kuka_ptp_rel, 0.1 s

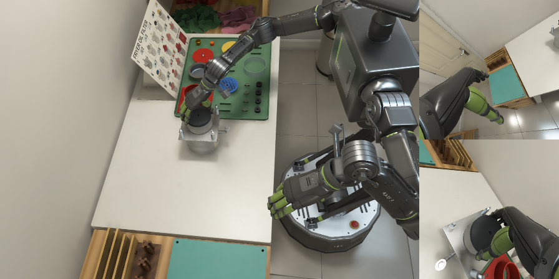R joints 63 22 -65 83 42 -69 36, 599 -50 924, 1 0 -100, 94 33 1, 94, tips 15 -6 124, 21 102 125, 4 103 126, -12 98 121, -27 96 107. L joints 7 84 43 107 89 -103 13, 347 478 1217, 0 0 -100, -100 0 0, 96, tips 15 12 123, 21 -106 124, 4 -106 125, -13 -107 122, -28 -104 102. Torso joints 447. Base. Camera 501 878 2087, 4 -57 -82, -99 6 -9

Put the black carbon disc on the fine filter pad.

R: PTP_REL {A1 -0.36, A2 0.07, A3 -0.24, A4 -0.24, A5 -0.23, A6 0.60, A7 0.02}
R: GRIP(78.8)
